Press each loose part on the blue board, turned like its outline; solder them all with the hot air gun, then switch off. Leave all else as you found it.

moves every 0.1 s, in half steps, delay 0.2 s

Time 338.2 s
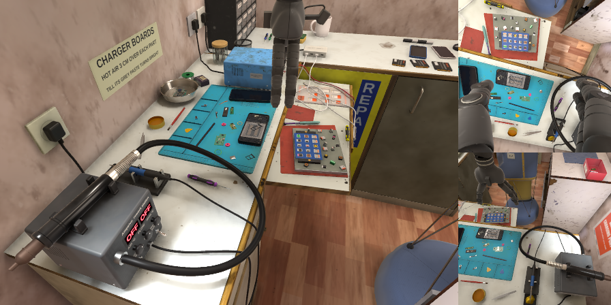C542 R531580396500600499489499401152t500408677i515590678m485590678e628482455

R502498498
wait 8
R502494498t500501500i500499500m500499500
R502486498t500509500i500491500m500491500
R504480498t500512500i500488500m500488500
Rt500511499i500489499m500489499
R502494498t500508499i500490499m500490499
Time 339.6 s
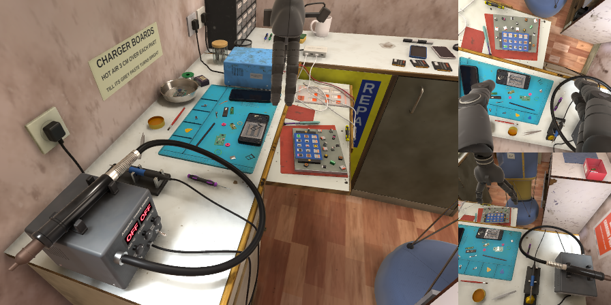C542 R531579396500600499489499401148t500414677i515584679m485584679e628481454

Rt500507500i500489500m500489500
Rt500506500i500488500m500488500
Rt500506500i500488500m500488500
Rt500507500i500488500m500488500
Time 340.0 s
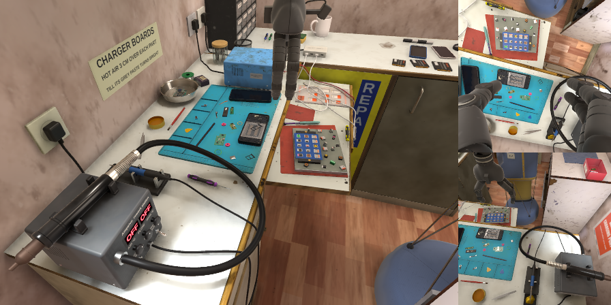C542 R531578396500600499489499401125t500424677i515572678m485572678e629481454

R503494496t500508500i500488500m500488500
Rt500508500i500488500m500488500
R503494496t500509500i500488498m500488498
Rt500509500i500488492m500488492
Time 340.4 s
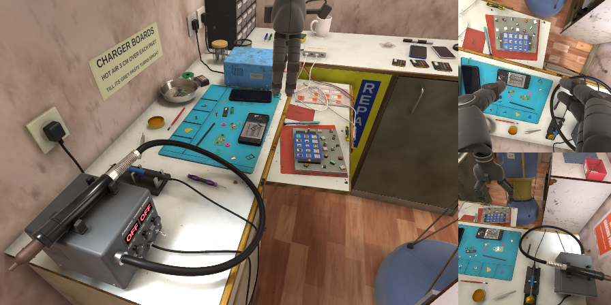C542 R531577396500600499489499401102t500433677i515557678m485557678e629480454

Rt500510500i500488487m500488487
R502498498t500510500i500488485m500488485
Rt500510498i500489490m500489490
Rt500512490i500489495m500489495
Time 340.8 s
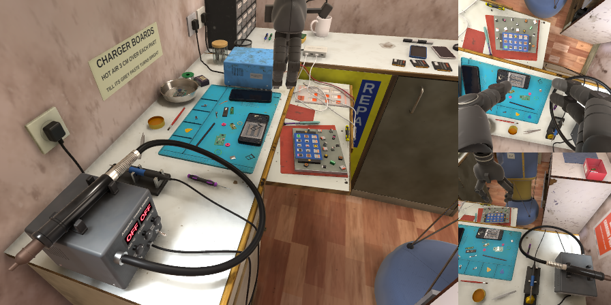C542 R532577396500600499489500401071t500445677i515539668m485539668e629480454

R502498498t500512485i500491498m500491498
Rt500511485i500487499m500487499
Rt500510491i500494500m500494500
Rt500508496i500495500m500495500e494498501
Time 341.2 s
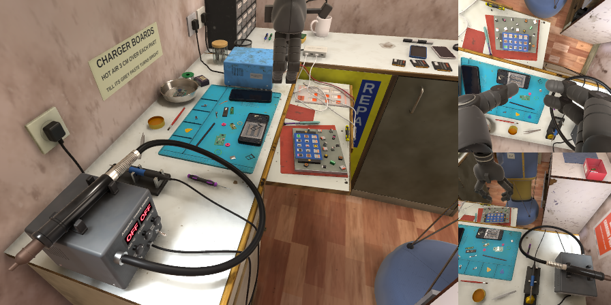C542 R531577396500600499489500401043t500461665i515526660m485526660e629480454

Rt500507499i500496500m500496500
Rt500505500e491496505
Rt500507500e489496507
R502498498t500507500e489494507
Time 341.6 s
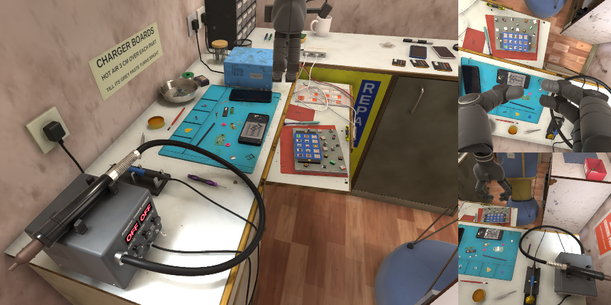C542 R531577396500600499489500401025t500471659i515519660m485519660e629479454

Rt500506500e489496505
Rt500505500e489494507
Rt500501499i500499499m500499499e487492508
Rt500501500i500501500m500501500e487490510
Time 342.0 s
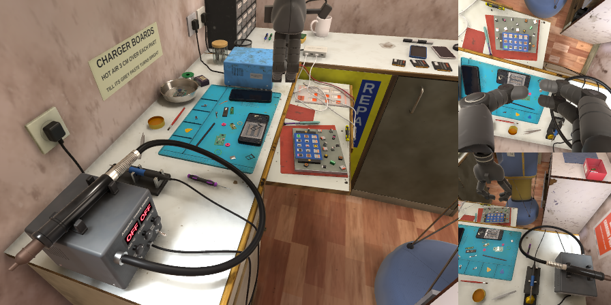C542 R531577396500600499489500401016t500479659i515517660m485517660e628478455

Rt500501500i500501500m500501500e485490510
Rt500502500i500500501m500500501e485490510
R502500498e485488510
Rt500501500e483486510
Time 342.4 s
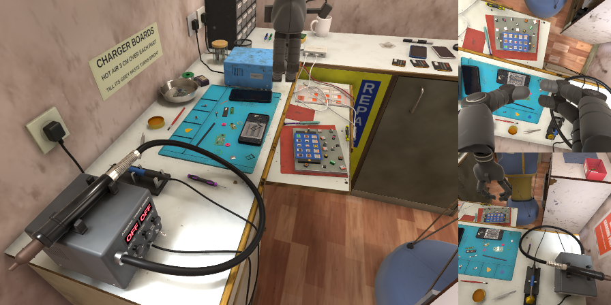C542 R531577396500600499489500401015t500480659i515517660m485517660e626474457

Re483486510
Re483486510
Re483486510
Re483484510
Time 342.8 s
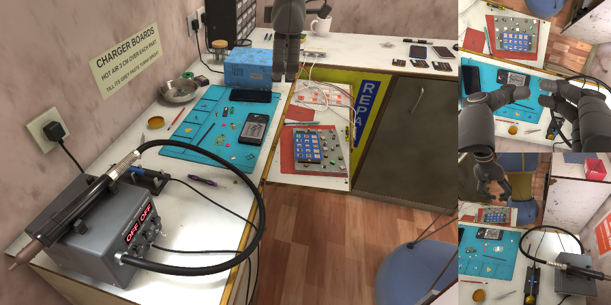C542 R531577396500600500489500401013t500482658i515517661m485517661e623471459

Re481484510
Re481484510
Re481484508
Re483484508
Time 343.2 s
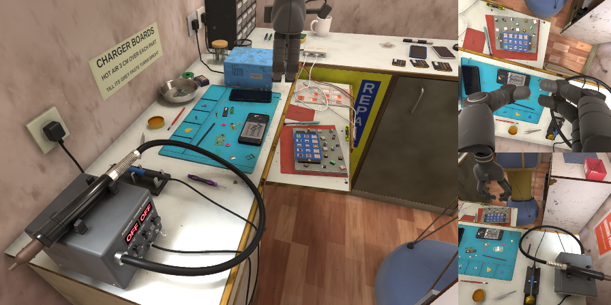C542 R531577396500600500489500401013t500482658i515517661m485517661e620466461

Re483484508
Re481486508
Re481484506
Re483484506
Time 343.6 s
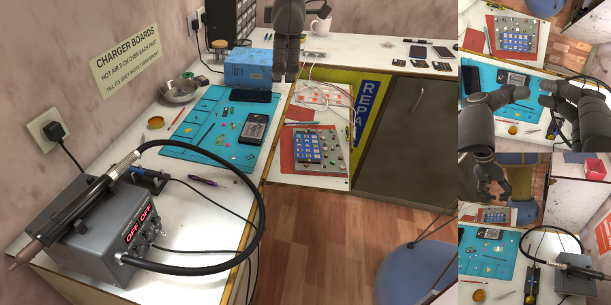C542 R531577396500600500489500401013t500482658i515517661m485517661e617462463

Re483486506
Re483486506
Re482484504
Re482486504
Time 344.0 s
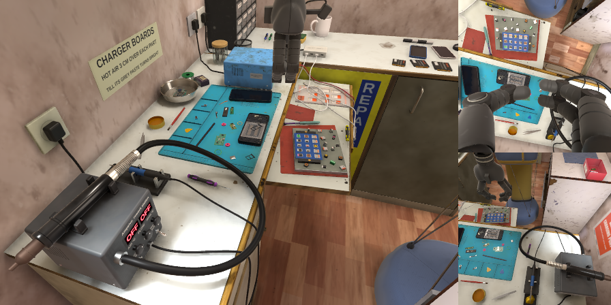C542 R531577396501600500489500401013t500482658i515517661m485517661e614457464

Re482486504
Re482486504
Re482486504
Re482486502
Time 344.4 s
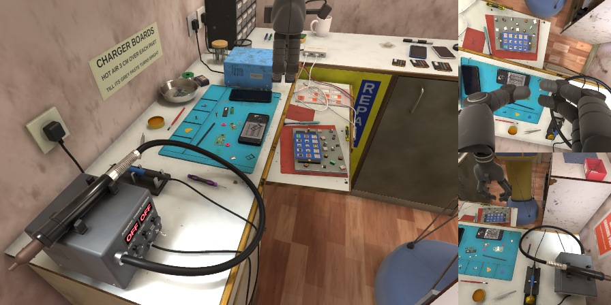C542 R531577396500600500489500401013t500482658i515517661m485517661e611453465

Re482486502
Re482488502
Re482488502
Re482486502
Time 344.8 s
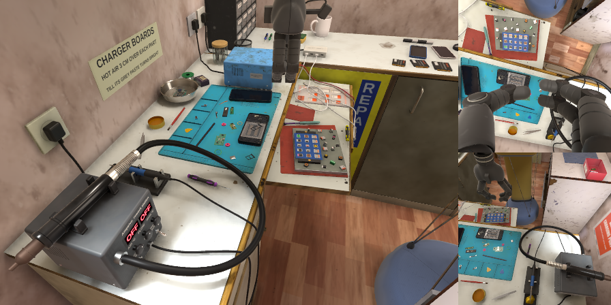C542 R531578396501600499489500401013t500482658i515517661m485517661e608448466

Re482486500
Re484488500
Re484490500
Re484490502
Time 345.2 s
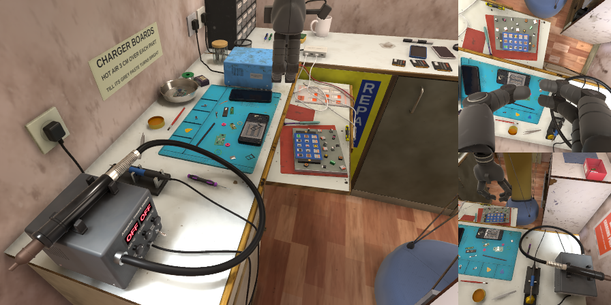C542 R531578396501600499489500401013t500482658i515517661m485517661e605444466

R502496498e484488500
Re484488500
Re484488500
Re484488498
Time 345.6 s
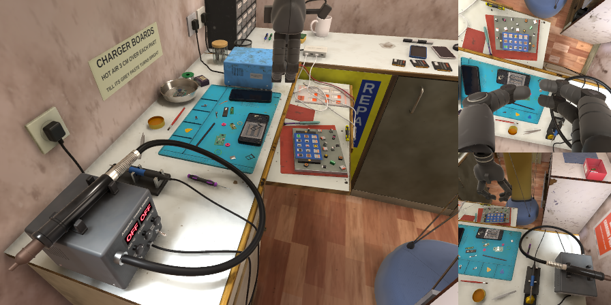C542 R531577396501600499489500401013t500482658i515517661m485517661e602440466

Re486488498
Re486492500
R502496498e488494500
R502494498e490496499
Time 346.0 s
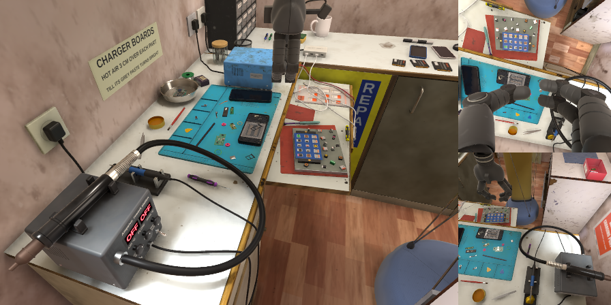C542 R531578396501600500489500401013t500482658i515517661m485517661e599436465

Re490498499
Re490498499
Re492498497
Re494498497
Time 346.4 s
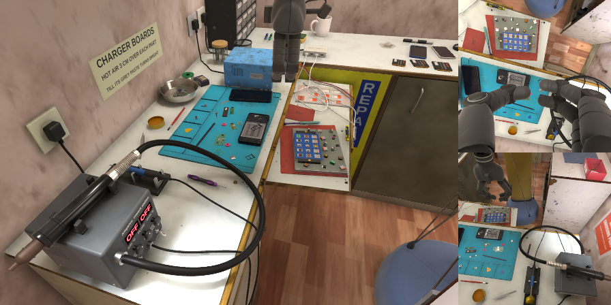C542 R531577396501600499489499401013t500482658i515517661m485517661e597434465

Re494500499
Re492500499
hold
hold
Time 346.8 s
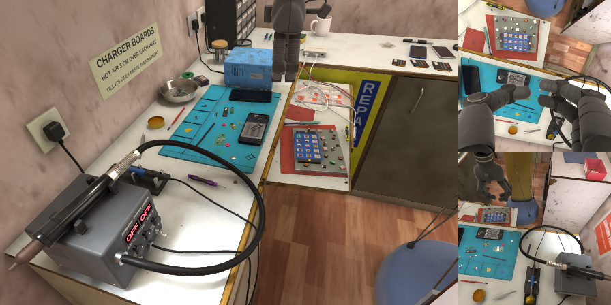C542 R531577396500600499489499401013t500482658i515517661m485517661e596433465

hold
R502494498e496502499
hold
hold
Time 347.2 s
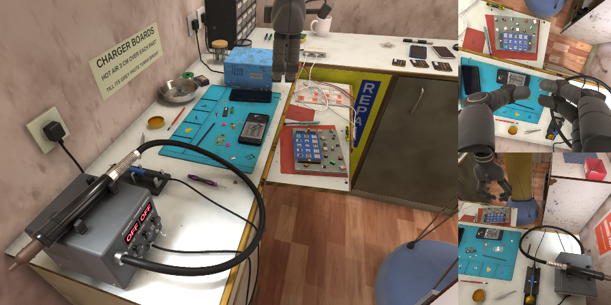C542 R531577396500600499489499401013t500482658i515517661m485517661e596432465

hold
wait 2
R504496500 B500500501
R506496503 B501499503
R507498507500502500500 B501498505
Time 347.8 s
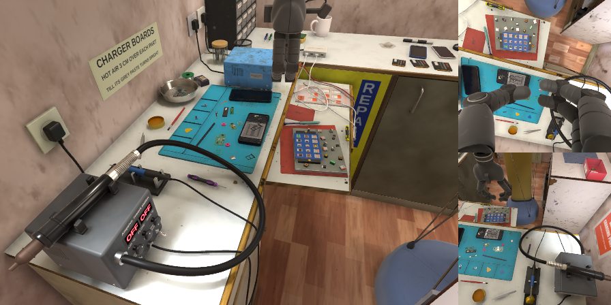C542 R531577396500600499489499401013t500482658i515517661m485517661e596432465

R508498513500504500500 B502498506
R512498517 B502497508
R514496519500504500500 B503497510
R516496520502506500500 B503496513
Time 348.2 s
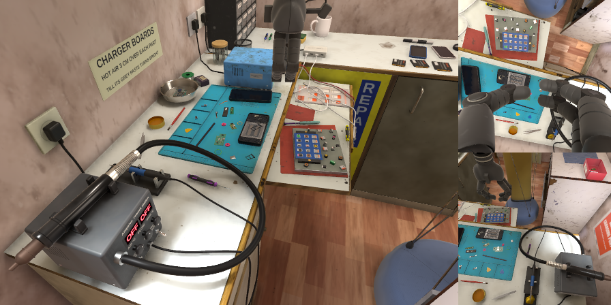C542 R532577396500600499488499401013t500482658i515517661m485517661e595432466

R516496525502506500500 B504495514
R519498529500506500500 B504495515
R521498533500506500500 B505495517
R522498535500508500500e514500531 B505494519
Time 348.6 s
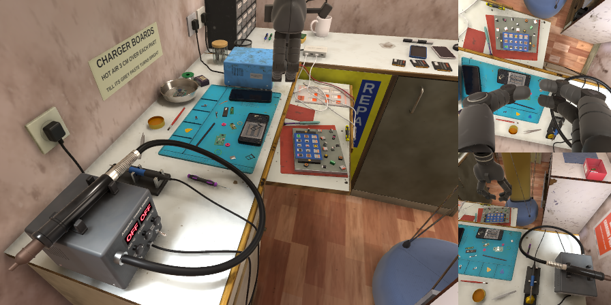C542 R532577396500600500488500401013t500482658i515517661m485517661e592432468

R524496535500508500500 B505493520
R525496539500508500500 B505493521
R525496542500508500500 B506493521
R526498542500508500500 B506493522
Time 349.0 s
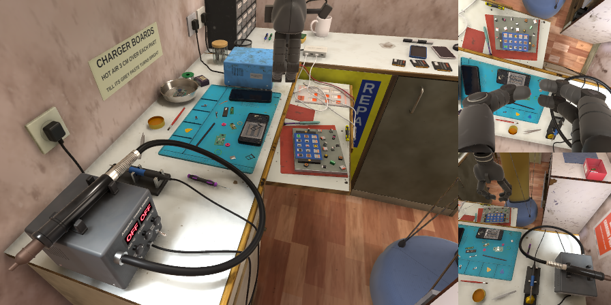C542 R532577396500600499489499401013t500482658i515517661m485517661e587431471

R527498542502510500500e519500538 B506493523
R529498543502510498500e519498537 B507492524
R528496543500510498500e520502543 B507492524
R527496544500510500500 B506492524
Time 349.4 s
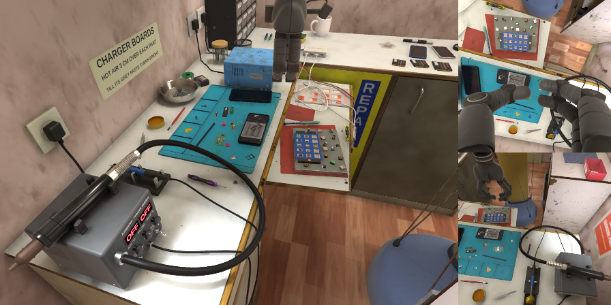C542 R532577396500600500489500401013t500482658i515517661m485517661e582431475

R528496545500508500500 B506492524
R530496543500508500500 B507493523
R527498544500510500500 B506493523
R524498542502510500500 B506493523
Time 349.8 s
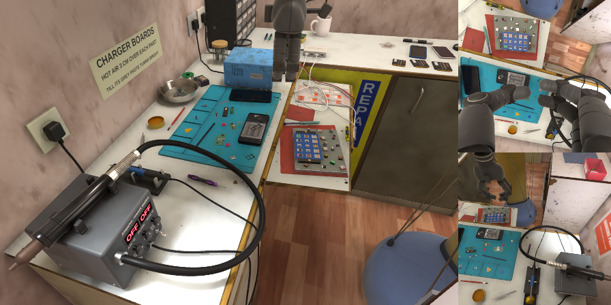C542 R532577396500600499489499401013t500482658i515517661m485517661e575431478

R526498541502508500500e519502535 B506493522
R526498539500508500500e520500536 B506493520
R526496536500508498500e519506540 B505493519
R523496536500508498500e516508538 B505494519
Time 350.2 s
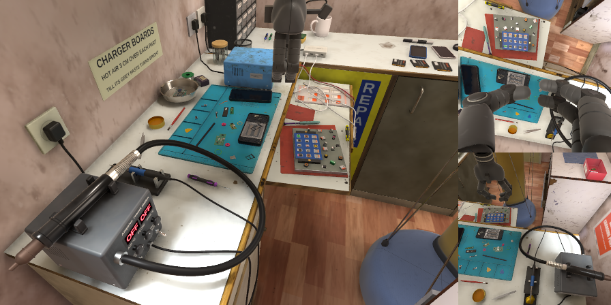C542 R531577396500600499489499401013t500482658i515517661m485517661e569431480

R521498533500506500500 B505494518
R518498527502506500500 B504495516
R516498525502506500500 B504496514
R517496521500504500500 B503496512
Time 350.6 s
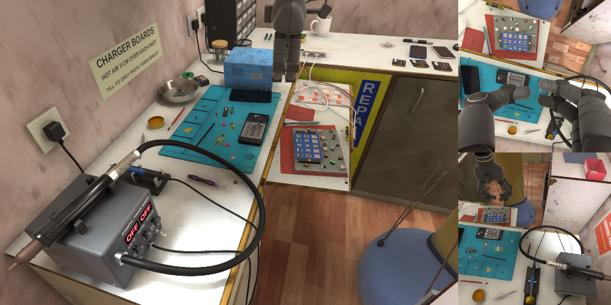C542 R531577396500600499489499401013t500482658i515517661m485517661e564432483

R514496518500504500500 B503496511
R512496516500504500500 B502497509
R509498511 B502498507
R508498509500502500500 B501498505
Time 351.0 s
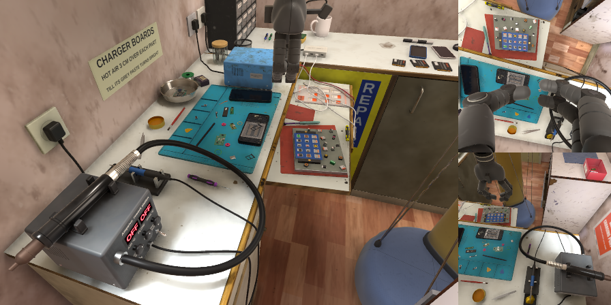C542 R531577395500600499489499401013t500482658i515517661m485517661e560432484

R505496504 B501499503
R506496502
hold
hold
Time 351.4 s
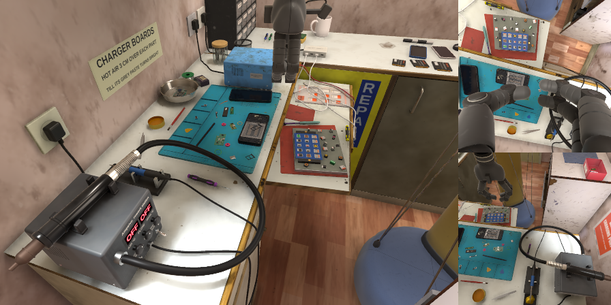C542 R531577395500600499489499401013t500482658i515517661m485517661e558433485

hold
E494510
E479534
E459567
E440598
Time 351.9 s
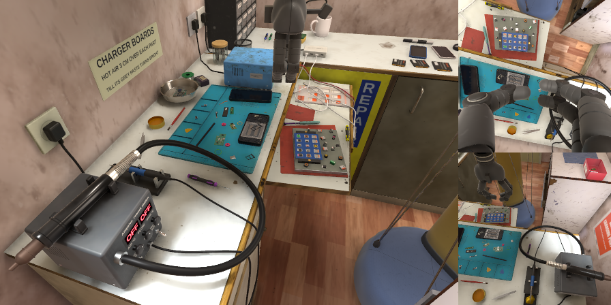C542 R531577395500600499489499401013t500482658i515517661m485517661e558433485

E428617
E427619
E436604
E455574
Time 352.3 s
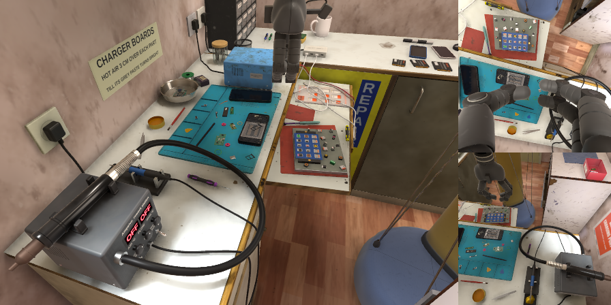C542 R531577395500600499489499401013t500482658i515517661m485517661e558433485

hold
hold
hold
hold
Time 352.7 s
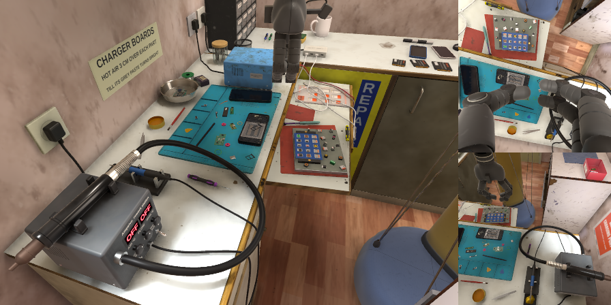C542 R531577395500600499489499401013t500482658i515517661m485517661e558433485

hold
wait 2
R516498501e501524520
R533500505e502544538
R555504512500502500500e504564550
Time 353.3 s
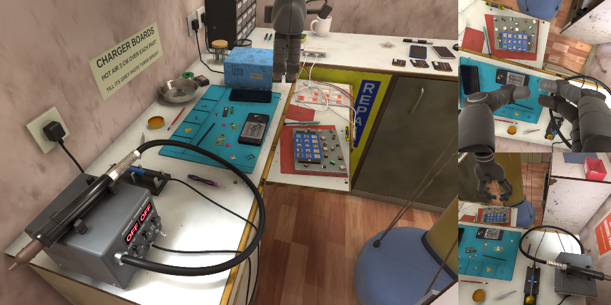C542 R531577395500600499489499401013t500482658i515517661m485517661e558433485

R572510517e507576556
R586526519500502500500e508574551
R594538519500504500500e508554537
R594554519500504500500e503546520
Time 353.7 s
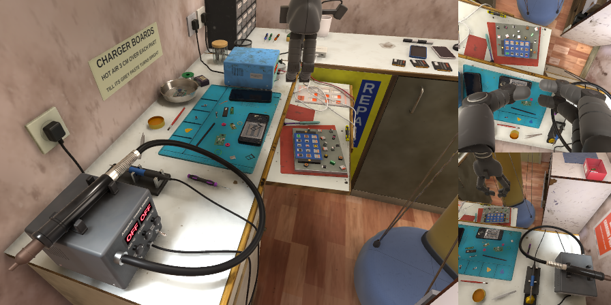C542 R542579398500600499488499401013t500482658i515517661m485517661e559445494

R590570518502504500500e494550513
R579582516e489560506
R569590515500504500500e491566506
R555586514e493566505
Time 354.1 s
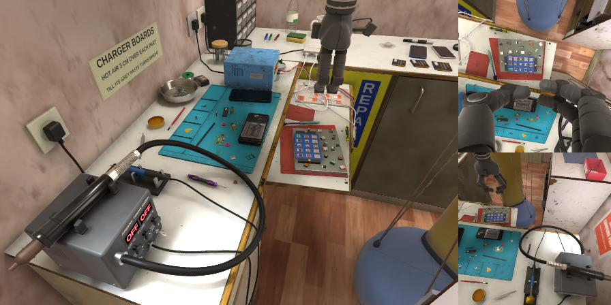C542 R562591403499600500485500401013t500482658i515517661m485517661e559456498

R542574509500502500500e493556505
R529554505e500554510
R519534503e510558525
R510514500e515542530
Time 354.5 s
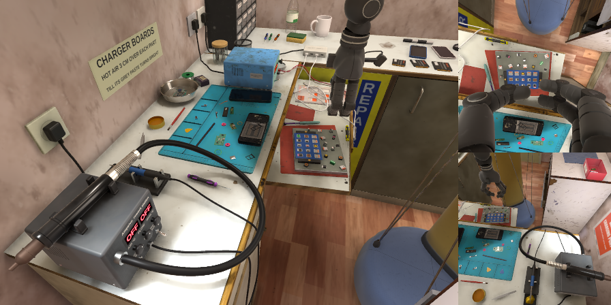C542 R573610406500600500483500401013t500482658i515517661m485517661e555468496

R504504499e511526520
Re511524518
R502498498
Re511512517
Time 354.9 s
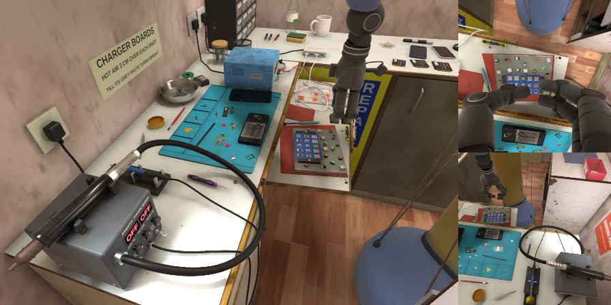C542 R576615407500600500483500401013t500482658i515517661m485517661e556477499

hold
hold
R501508494t500502500i500498499m500498499
R500520490500500498500t500501499e506536509
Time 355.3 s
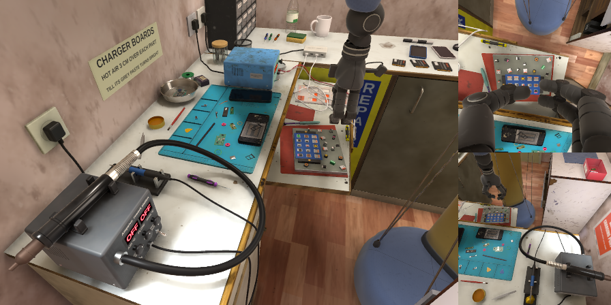C542 R576615406500600500483500401013t500482658i515517661m485517661e557480500

R499536484497500496500t500501500e508554515
R497552478e500556502
R494568473496500499500e493550483
R493576467495500497500
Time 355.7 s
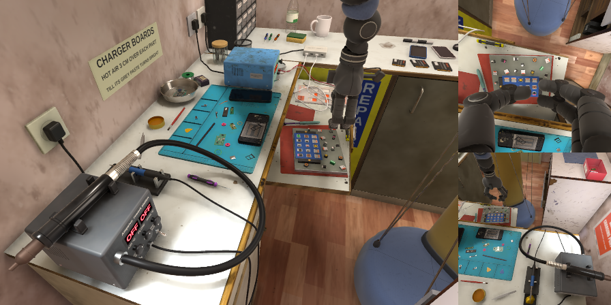C542 R575620404501600499483500401010t500483658i515515660m485515660e557486500

R495580468495500497500
R496576472495500497500
R497562478496500499500e498540488
R497550484496500499500e499528492
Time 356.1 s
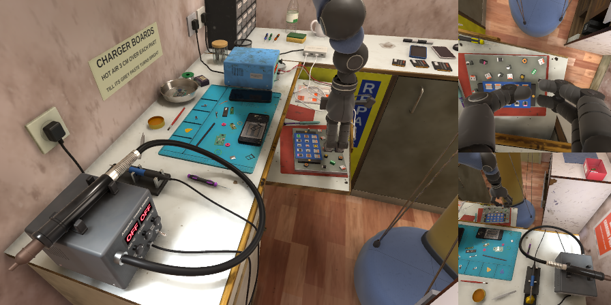C542 R573637398504600497483498402010t500483658i515515660m485515660e554498494

R499534492
R502522498
R502510498
hold
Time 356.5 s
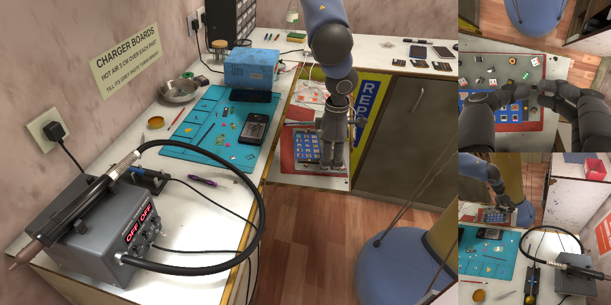C542 R573649395506600495483496402010t500483658i515515660m485515660e552505490

hold
R502498500
hold
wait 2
R504502499
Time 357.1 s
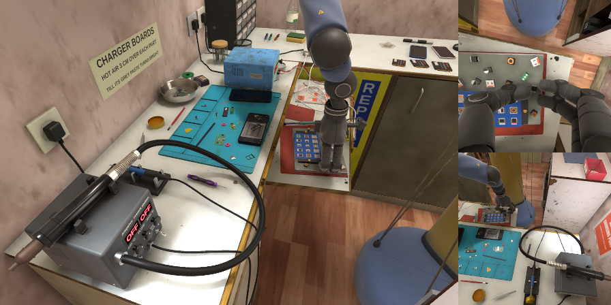C542 R572651395506600495483496402010t500483658i515515660m485515660e553506490

R506508499500498500500
R506510499
R504508499
R502504500
hold
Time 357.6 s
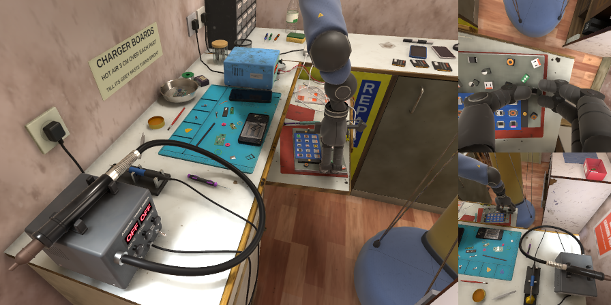C542 R573652395506600495484496401010t500483658i515515660m485515660e553507490

hold
Rt500504500i500496500m500496500
hold
Rt500504500i500495500m500495500
Rt500504500i500495500m500495500
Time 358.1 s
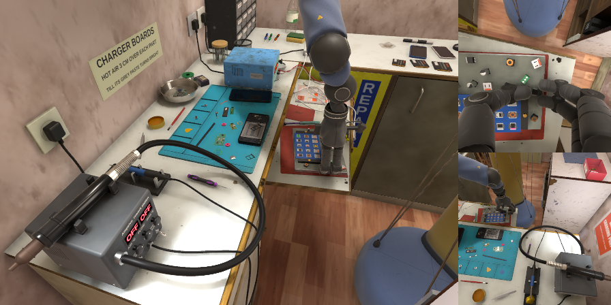C542 R573653395506600495484496401008t500484658i515514660m485514660e553508490

Rt500499500i500495500m500501500
Rt500500499i500501500m500499499
Rt500501498i500502499m500498498
Rt500503499i500501499m500497499
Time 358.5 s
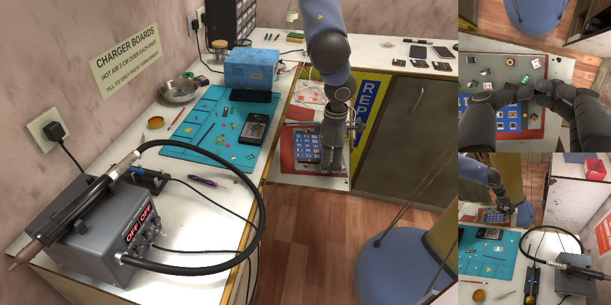C542 R573653395506600495484496401001t500487659i515509660m485512661e553508490

Ri500499500
hold
Rt500502499
R502496498
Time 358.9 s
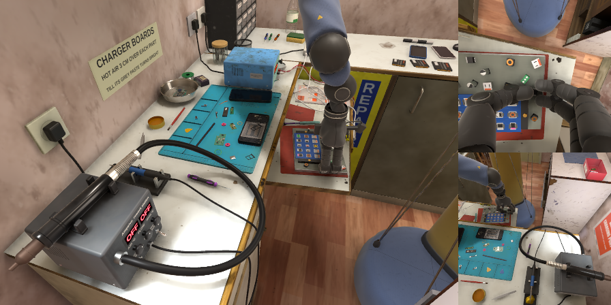C542 R573653395506600495484496401001t500487659i515509659m485512660e553508490

R502486500
R502476502
R496472513500496502500
R490476528500492500500
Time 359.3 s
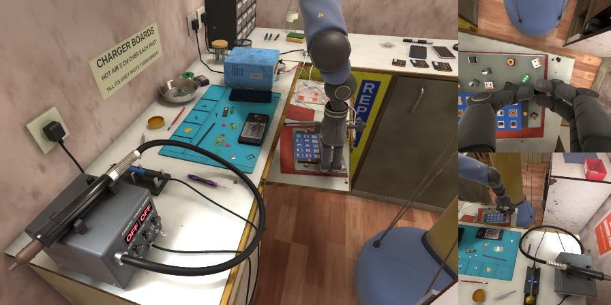C542 R573652395506600495484496401001t500487659i515509659m485512661e553507490

R480482554500488500500e529472554
R469486574500486500500e539468567
R465492585500482500500e549474575
R465498585500482500500e557494576
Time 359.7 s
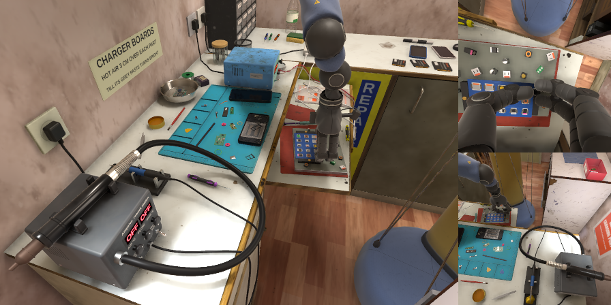C542 R569647404506600495491495401001t500487659i515509659m485512661e556502497

R470504578500484500500e558506572
R474506565500486502500
R483508543502490502500
R491510522502494502500
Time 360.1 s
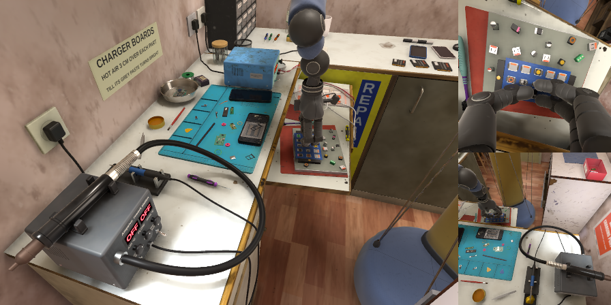C542 R561648422507600495504495400001t500487659i515508659m485512661e568500513

R497506507
R500500500500500500500
hold
hold
